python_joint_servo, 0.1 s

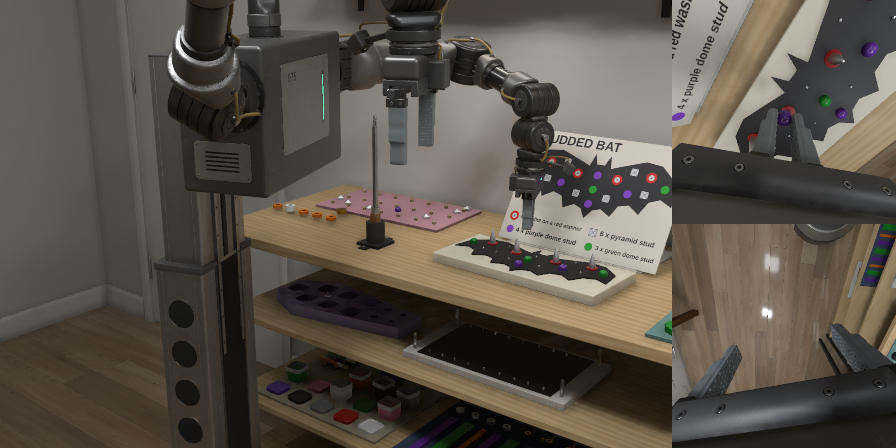R joints -27 142 34 98 -77 43 131, 477 -416 450, 0 0 -100, 0 100 0, 110. L joints 90 55 -107 96 -73 -2 -49, 494 429 101, 0 0 -100, 1 -100 0, 17. Torso joints 782. Base. Camera 804 -1465 679, -37 88 -29, 92 38 -2
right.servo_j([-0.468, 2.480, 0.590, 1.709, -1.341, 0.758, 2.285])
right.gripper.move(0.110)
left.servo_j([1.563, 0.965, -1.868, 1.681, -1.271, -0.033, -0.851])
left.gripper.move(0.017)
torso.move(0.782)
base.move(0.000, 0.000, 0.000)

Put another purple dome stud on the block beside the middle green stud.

right.servo_j([-0.464, 2.482, 0.591, 1.709, -1.343, 0.761, 2.286])
left.servo_j([1.542, 0.869, -1.879, 1.597, -1.239, -0.024, -0.835])
left.gripper.move(0.000)
torso.move(0.781)
